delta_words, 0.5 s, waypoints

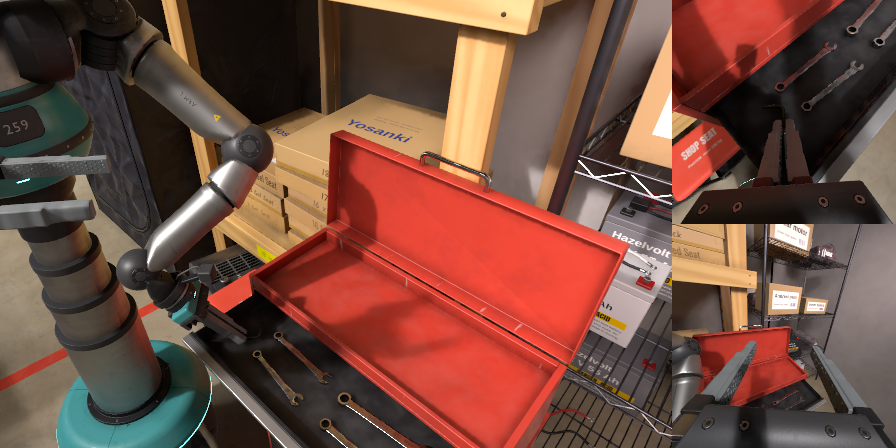R -247 232 383, 97 7 23, 24 -2 -97, 80. L -194 683 573, 60 80 6, 10 0 -100, 5. Camera 1376, -1 59 81, 100 1 0

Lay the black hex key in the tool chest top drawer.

R right 0 L left 1 down 6 tipaway 0 close 5
